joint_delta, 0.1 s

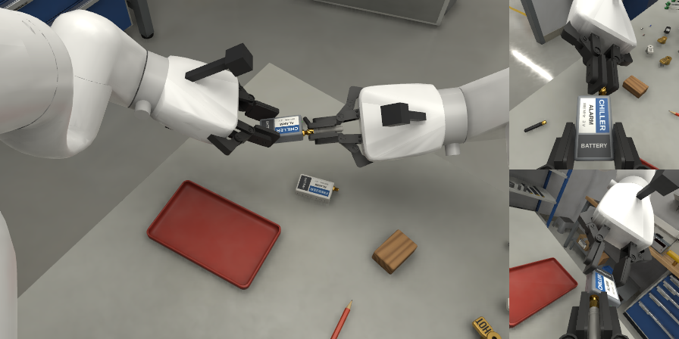R joints 36 28 -9 114 108 68 -172, 509 121 1025, 0 98 -17, 85 9 51, 8. L joints -38 14 30 123 57 71 -131, 519 214 1029, 0 -86 -50, -100 0 0, 34. Camera 101 216 1559, 54 1 -84, 0 -100 -1

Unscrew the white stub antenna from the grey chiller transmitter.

R500500500500500500500511 L500500500500500501500466
